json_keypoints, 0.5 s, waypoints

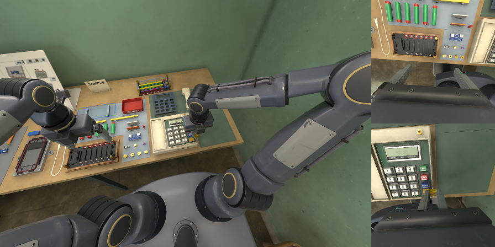R 315 -118 73, 0 0 -100, 4 -100 0, 17. L 301 265 178, 0 0 -100, 0 -100 0, 110. Base. Head -12 57. Camera 40 -14 607, 53 -11 -84, -20 -98 0
{"right": {"points": [314.7, -117.4, 193.1, 314.4, -99.3, 73.0, 315.8, -136.7, 73.2]}, "left": {"points": [301.0, 264.9, 298.3, 300.9, 200.1, 178.2, 300.8, 330.1, 178.3]}, "base": [0.0, 0.0, 0.000], "head": [-0.203, 0.999]}

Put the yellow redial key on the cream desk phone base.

{"right": {"points": [309.7, -96.7, 184.7, 308.7, -78.8, 64.7, 309.6, -114.1, 64.6]}, "left": {"points": [300.9, 265.0, 298.1, 300.7, 200.1, 178.0, 300.8, 330.1, 178.2]}}
